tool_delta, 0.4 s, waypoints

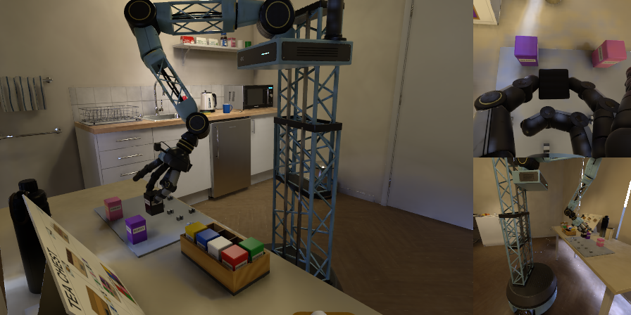R -284 357 897, -53 77 -37, -62 -5 78, 43, tips 0 -32 176, 30 115 165, 0 34 179, -30 -26 119. Base. Camera 481, 0 25 97, 100 2 0

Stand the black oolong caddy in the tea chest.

R512441437499500499486t500512497i500501499m500485497r500500500 B500500500
